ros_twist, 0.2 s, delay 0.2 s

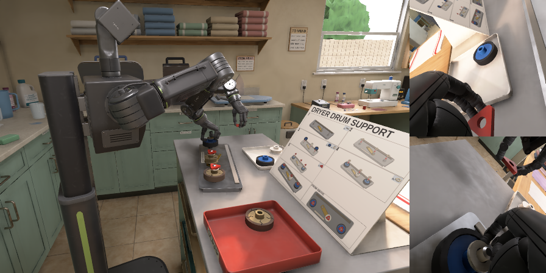R 470 59 51, 0 -1 -100, 98 -18 0, 22, tips 13 16 91, 14 63 91, 6 38 54, -9 35 49, -18 35 44. L 633 66 111, 0 0 -100, -10 99 0, 29, tips 13 -18 105, 20 -60 106, 6 -60 105, -9 -36 47, -18 -35 43. Base. Camera -36 -900 434, 42 85 -31, 90 -45 -1

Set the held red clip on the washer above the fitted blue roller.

right_twist: {linear: {x: 0.000, y: 0.000, z: 0.069}, angular: {x: 0.00, y: 0.00, z: 0.00}}
right_gripper: {position: 0.023}
right_thumb: {thumb_x: 0.000, thumb_y: 0.000, thumb_z: 0.000}
right_index: {index_x: -0.003, index_y: 0.006, index_z: 0.000}
right_middle: {middle_x: -0.003, middle_y: 0.008, middle_z: 0.017}
right_ring: {ring_x: 0.000, ring_y: 0.000, ring_z: 0.000}
right_little: {little_x: -0.002, little_y: 0.000, little_z: 0.008}
left_twist: {linear: {x: 0.000, y: 0.000, z: 0.000}, angular: {x: 0.00, y: 0.00, z: 0.00}}
left_gripper: {position: 0.014}
left_thumb: {thumb_x: 0.000, thumb_y: 0.000, thumb_z: 0.000}
left_index: {index_x: 0.000, index_y: 0.000, index_z: 0.000}
left_middle: {middle_x: 0.000, middle_y: 0.000, middle_z: 0.000}
left_ring: {ring_x: 0.000, ring_y: 0.000, ring_z: 0.000}
left_little: {little_x: 0.000, little_y: 0.000, little_z: 0.000}
cmd_vel: {linear: {x: 0.000, y: 0.000}, angular: {z: 0.00}}
